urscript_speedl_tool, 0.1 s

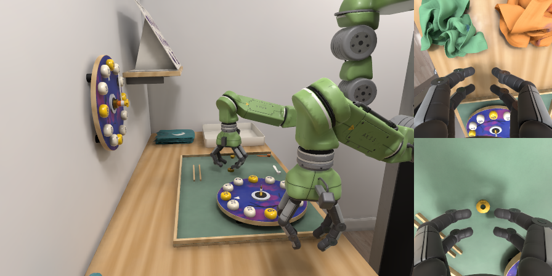R 77 430 1022, 0 100 0, 88 0 -48, 35, tips 18 -26 131, 18 26 131, -18 25 130, -18 -26 131. L 185 340 457, 0 100 0, -99 0 12, 29, tips 19 23 147, 18 -23 146, -18 -23 146, -18 22 146. Base. Camera 463, -1 29 96, 100 2 0

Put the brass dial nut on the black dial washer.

speedl(in_tool([-0.013, 0.006, 0.076, 0.00, 0.00, 0.00]), a=5) # right
rq_move(183) # right
set_thumb([0.000, 0.000, 0.000]) # right
set_index([0.000, 0.000, 0.000]) # right
set_middle([0.000, 0.000, 0.000]) # right
set_ring([0.000, 0.000, 0.000]) # right
speedl(in_tool([0.000, 0.000, 0.000, 0.00, 0.00, 0.00]), a=5) # left
rq_move(196) # left
set_thumb([0.000, 0.000, 0.000]) # left
set_index([0.000, 0.000, 0.000]) # left
set_middle([0.000, 0.000, 0.000]) # left
set_ring([0.000, 0.000, 0.000]) # left
set_base([0.000, 0.000, 0.00])
